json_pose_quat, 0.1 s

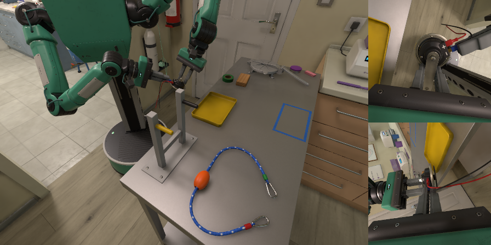R 433 288 144, -1 91 -42, 0 -42 -91, 4. L 417 360 119, 0 -42 -91, -58 -74 35, 19. Camera 1074 245 505, -71 13 -70, 20 98 -2
{"right": {"position": [0.433, 0.288, 0.144], "rotation": [0.539, -0.842, -0.002, 0.005], "gripper": 0.004}, "left": {"position": [0.417, 0.360, 0.119], "rotation": [0.207, 0.930, -0.296, 0.064], "gripper": 0.019}}

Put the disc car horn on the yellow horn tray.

{"right": {"position": [0.433, 0.298, 0.139], "rotation": [0.547, -0.837, -0.004, 0.010], "gripper": 0.000}, "left": {"position": [0.417, 0.359, 0.120], "rotation": [0.210, 0.929, -0.298, 0.065], "gripper": 0.000}}
